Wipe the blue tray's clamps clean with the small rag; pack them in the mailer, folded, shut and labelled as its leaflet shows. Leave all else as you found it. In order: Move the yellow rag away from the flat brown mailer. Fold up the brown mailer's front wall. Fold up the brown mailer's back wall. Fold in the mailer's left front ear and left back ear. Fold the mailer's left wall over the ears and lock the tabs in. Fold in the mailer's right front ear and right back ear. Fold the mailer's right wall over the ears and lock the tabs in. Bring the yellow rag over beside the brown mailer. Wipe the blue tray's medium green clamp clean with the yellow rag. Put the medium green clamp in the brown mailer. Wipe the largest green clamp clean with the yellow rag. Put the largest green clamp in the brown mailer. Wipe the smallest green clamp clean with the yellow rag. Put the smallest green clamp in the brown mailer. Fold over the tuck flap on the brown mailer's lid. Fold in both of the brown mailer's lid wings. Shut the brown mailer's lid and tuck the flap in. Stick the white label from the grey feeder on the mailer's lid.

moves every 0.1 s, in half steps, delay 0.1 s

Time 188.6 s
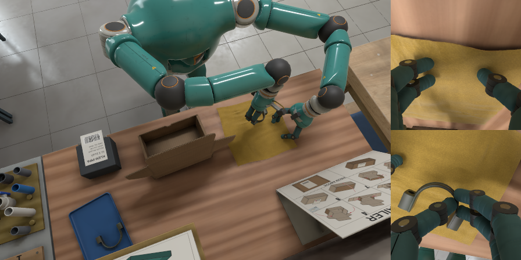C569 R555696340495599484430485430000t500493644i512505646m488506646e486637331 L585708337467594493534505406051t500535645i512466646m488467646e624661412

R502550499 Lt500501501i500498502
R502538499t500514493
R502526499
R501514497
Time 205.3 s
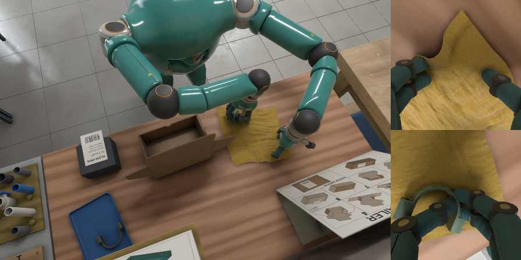C569 R539710349485599493402486517000t500494644i512506647m488506646e481640326 L582709318500600500450500413061t500540646i512462647m488462647e611663385

hold
Ri500483491
R501502497500500500500
Lt500500499i500498500
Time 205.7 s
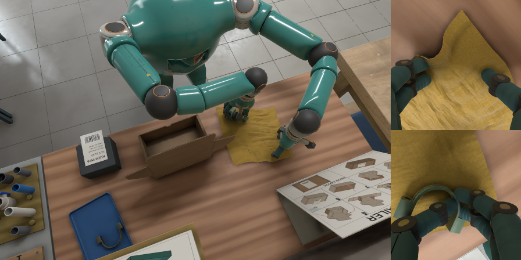C569 R538710350484599493402486517000t500494643i512506647m488506646e479640325 L582708318500600500450500413061t500540646i512462647m488462647e611664386

hold
hold
Lm500499501
R502502499500500500500
Lt500499501
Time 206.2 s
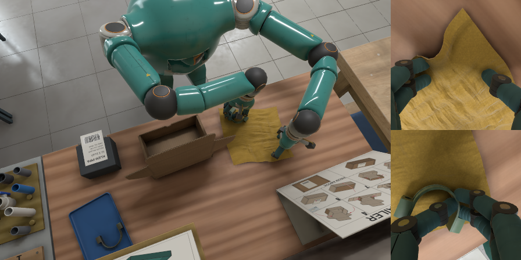C569 R538710349485599493402486517000t500494643i512506647m488506646e479639325 L582709318500600500450500413061t500540645i512462646m488462646e611664385

hold
Li500499501
Rt500514493i500487494m500487494
R501506497501500502500t500505498i500495498m500495498
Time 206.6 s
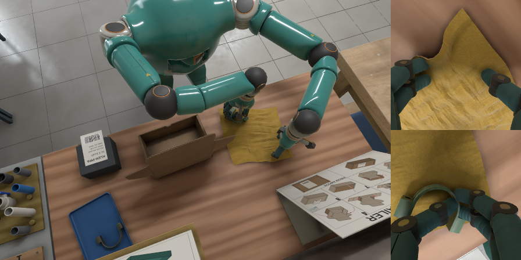C569 R538710349485599493402486517000t500494643i512506647m488506646e479639325 L582709318500600500450500413061t500540645i512462646m488462646e611664386

R502508499t500499500i500501500m500501500 Lt500499500m500500501
Rt500498500i500502500m500502500
Rt500497500i500503500m500503500
Rt500496500i500503499m500504499 Li500499501
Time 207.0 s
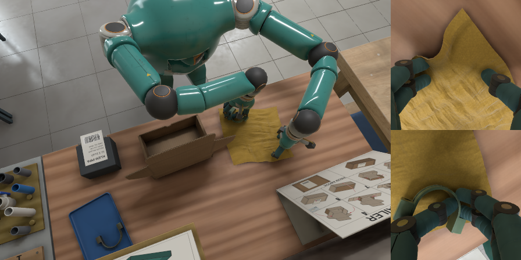C569 R538710350484598493402486517000t500493643i512508647m488508647e480640325 L582709318500600500450500413061t500540645i512462646m488462646e611664386

Rt500493501i500506499m500504500 Li500499502
Rt500495502i500505500m500505501
Rt500495502i500503500m500503501 Lt500498500
Rt500495502
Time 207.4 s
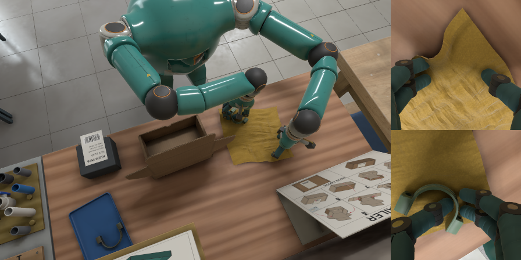C569 R538711350484598493403485517007t500488644i512513646m488513646e480640325 L582709318500600500450500413061t500540645i512462647m488462646e611664385

Rt500495502 Lm500500501
Rt500494502
hold
R503502496t500494502 Li500499501
Rt500494503
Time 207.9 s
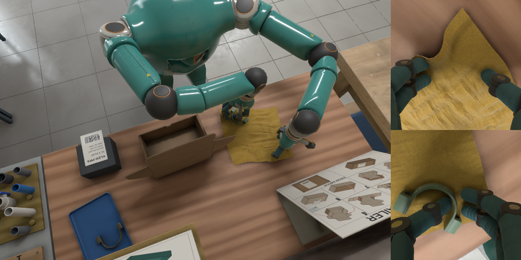C569 R538710350484598493402486517010t500486645i512514646m488514647e480640325 L582709318501600500450500413060t500539645i512462647m488462647e611664385

hold
Lt500498501
hold
hold
R503504496
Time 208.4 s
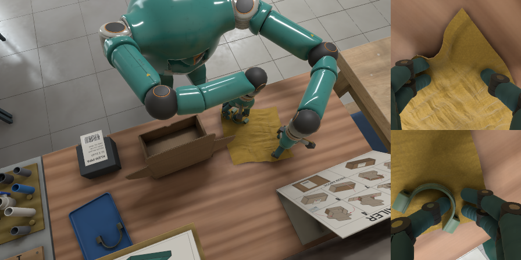C569 R538710350484598493402486517012t500485646i512514646m488514647e479640325 L582708318500600500450500413060t500539646i512462647m488462647e611664385

Lt500499500
Rt500496501 Lm500501501
R503502496
hold
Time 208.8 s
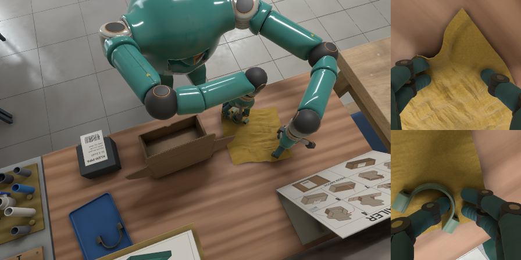C569 R538710349484598493402486517013t500484646i512514646m488514647e479640325 L582708318500600500450500413060t500539646i512462647m488462647e611664386

hold
Lt500499499
R502502499t500499500 Lm500501500
hold
R502500499501500497500
R502496499499500494500t500500499 Li500499501
R501492497498500492500t500501500
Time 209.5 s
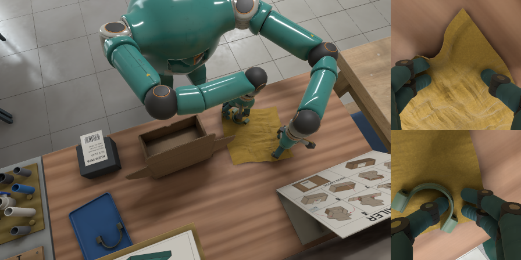C569 R538710350485599493402486517014t500482646i512514646m488514647e479639325 L582709319501600500450500413060t500539645i512462647m488462646e611664385

Rt500502500
R501498497499500498500t500502500
Lt500499501
hold
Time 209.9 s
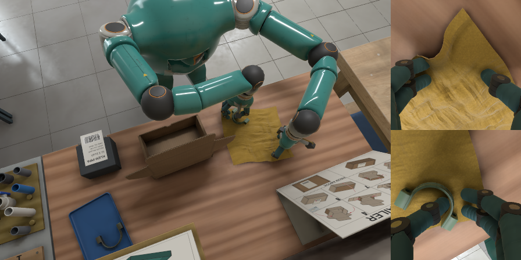C569 R537708349489599492402490517013t500484646i512514646m488514647e477638324 L582709318501600500450500413060t500539645i512462646m488462646e611664385

R504502498t500505500i500496500m500496500 Lm500500501
Rt500506500m500495500
Rt500506500i500495500m500495500
Rt500506500i500495500m500494500
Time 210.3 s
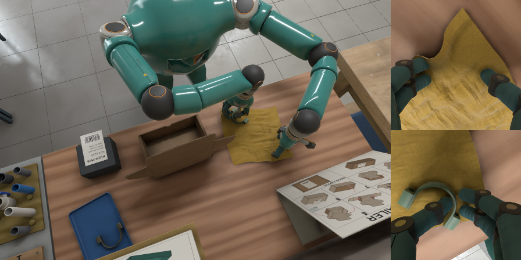C569 R538708349489599492402491517003t500490646i512510646m488510647e477638324 L582709318500600500450500413060t500539646i512462647m488462646e611664386

Rt500505500i500495500m500494500
Ri500495500
Rt500508495i500495497m500494496
Rt500517490i500489494m500488493 Lt500501500
